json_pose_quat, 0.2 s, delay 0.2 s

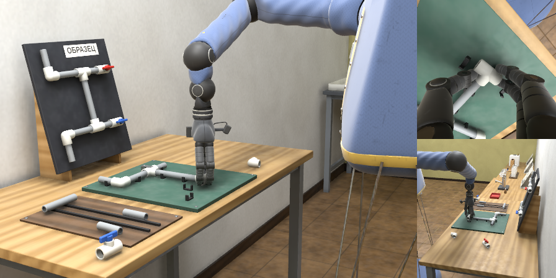R 587 -173 33, 0 1 -100, -37 93 1, 36, tips 0 -30 176, 15 28 178, -15 29 177. Base. Camera 130 1412 514, 26 -94 -22, -96 -26 -1
{"arm": {"position": [0.587, -0.173, 0.033], "rotation": [0.001, -0.186, 0.983, 0.006], "gripper": 0.036, "thumb": [0.000, -0.030, 0.176], "index": [0.015, 0.028, 0.178], "middle": [-0.015, 0.029, 0.177]}, "base": [0.000, 0.000, 0.000]}

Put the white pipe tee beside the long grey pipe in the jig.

{"arm": {"position": [0.592, -0.175, 0.029], "gripper": 0.020, "thumb": [0.000, -0.020, 0.173], "index": [0.015, 0.021, 0.176], "middle": [-0.015, 0.020, 0.175]}}
